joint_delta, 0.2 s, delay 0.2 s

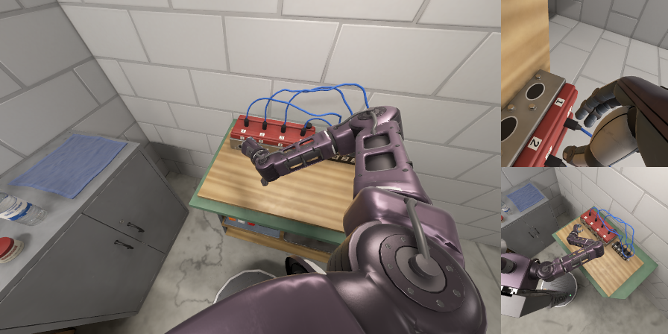R joints 83 56 -122 118 -11 -69 43, 534 -252 169, 60 -65 -46, 74 68 2, 31, tips 12 17 105, 20 61 105, 5 61 105, -8 34 55, -18 33 50. Torso joints 791. Base. Head -25 52. Camera 119 -35 644, 55 -26 -79, -43 -90 0

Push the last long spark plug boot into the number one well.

R403645506661350488466500t500500500m500500500r500500500l500500500 B500500500
